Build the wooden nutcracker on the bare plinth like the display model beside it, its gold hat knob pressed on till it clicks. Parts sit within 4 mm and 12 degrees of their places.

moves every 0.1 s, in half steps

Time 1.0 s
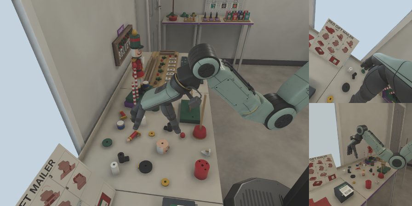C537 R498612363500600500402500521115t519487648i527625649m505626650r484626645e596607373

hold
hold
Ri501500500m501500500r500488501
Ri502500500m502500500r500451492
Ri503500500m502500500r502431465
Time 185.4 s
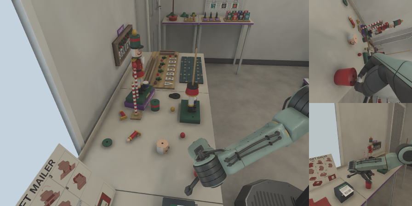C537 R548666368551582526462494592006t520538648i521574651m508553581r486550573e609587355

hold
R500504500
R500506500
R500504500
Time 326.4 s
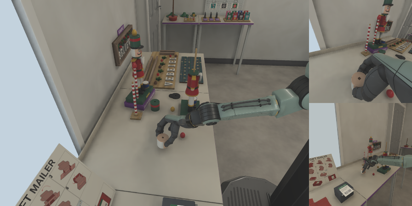C537 R506666402455587479458500591046t519522649i531588650m509588650r487550571e631598388

R513450527
R517440534r500501498
R518432541
R521424546m499492498r500502499
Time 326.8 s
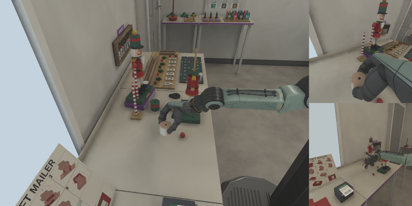C537 R510653410455587479457500590046t519522649i530588650m508588650r487551568e637599388

R521416550
R524412553
R524410553
R525410550
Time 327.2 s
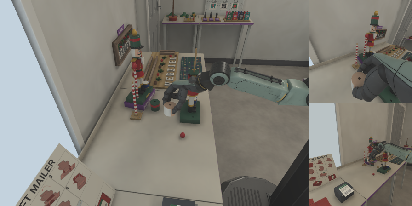C537 R515633422455587479457500590046t519522649i530588650m508588650r487552568e640599387

R525410550
R525410550
R525408550501502497500
R527408549
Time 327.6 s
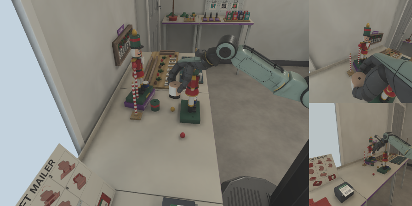C537 R522613433455587479458500591046t519522649i530588650m508588650r487552568e637599388

R529408548
R529410548500500500500
R531410549
R532410551
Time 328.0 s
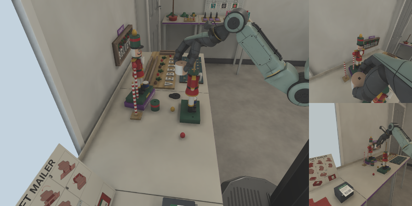C537 R529593443455587479458500591046t519522649i530588650m508588650r487552568e630598392

R534412554
R537418559
R543426566
R547440573500500500500
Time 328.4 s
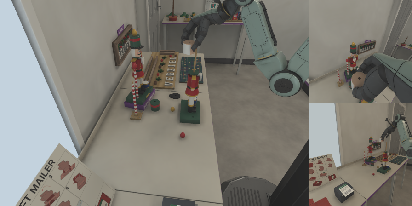C537 R538575456455587479458500591046t519522649i530588650m508588650r487552568e620596404

R550456582500498500500
R549476585
R541500580
R529516562
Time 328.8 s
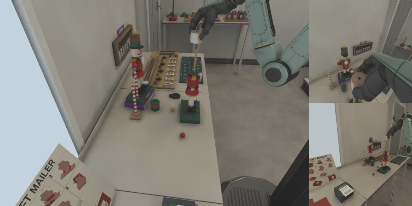C537 R548572474455587478457500590046t519522649i530588650m508588650r487552568e619593416

R515522535500500500500
R506518515
R502510504
hold
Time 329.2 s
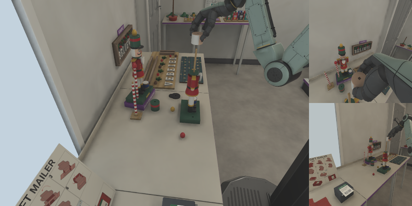C537 R549575477455587478456500590046t519522649i530588650m508588650r487552568e621593416

hold
hold
hold
hold
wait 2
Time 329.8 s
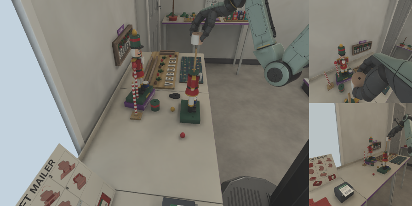C537 R549575477455587479457500590046t519522649i530588650m508588650r487552568e621593416

hold
R500500491500498500500
R497500479501496502500
R494498469503494501500
R493498463503494501500
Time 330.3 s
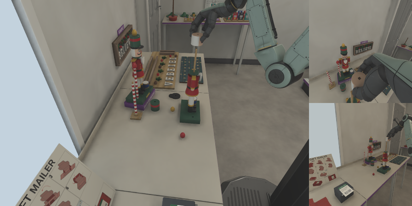C537 R549575473455587478454499589046t519522649i530588650m508588650r487552568e622594414

R492500465501494502500
R495500473501496502500
R499506485
R501510493500498500500
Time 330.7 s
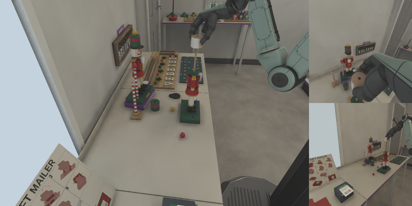C537 R548576467455587478452497588046t519522649i530588650m508588650r487552568e623595410

R498510496
R499510498
R500510500
R501510502
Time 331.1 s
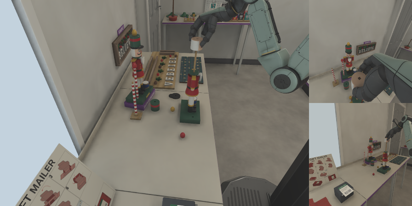C537 R547578467455587478451497587046t519522649i530588650m508588650r487552568e624596408

hold
R500502500
hold
hold
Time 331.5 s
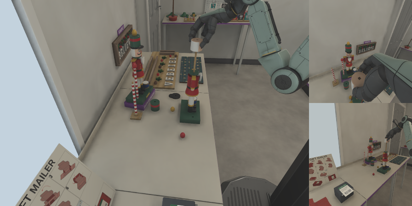C537 R547579467455587478451497587046t519522649i530588650m508588650r487552568e624596407

R500508500
R500520500
R502532499
R502540499
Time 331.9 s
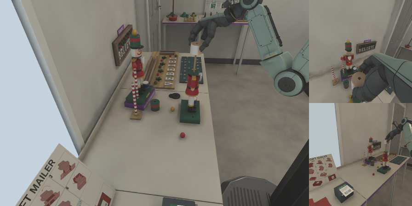C537 R548585467455587477451498587046t519522649i530588650m508588650r487552568e626597404

R500546500
R500552500
R500552500
R502552499
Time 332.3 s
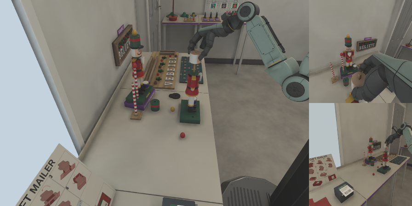C537 R547596467455587477451498587046t519522649i530588650m508588650r487552568e631598398

R501552497
R499548498t500516497i499491498
R500540500
R500530500
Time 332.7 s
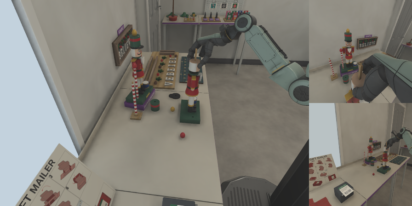C537 R547606467455587477451498587046t519522648i530588650m508588650r487552568e634598393

R500522500
R500514500
R500508500
hold
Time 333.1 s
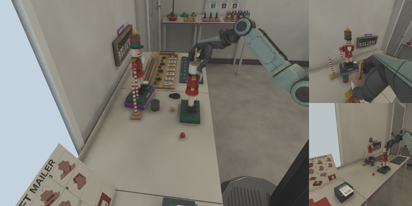C537 R547608467455587477451497587046t519522648i530588650m508588650r487552568e635598391

hold
Rt501512498i500494499m500494499
R500500500t500504500i500498500m500498500
Rt500499500i500501500m500501500
hold
Ri500501500m500501500
Rt500499500m500501500
Rt500497500i500503500m500503500
Rt500494500i500506500m500506500r500498503
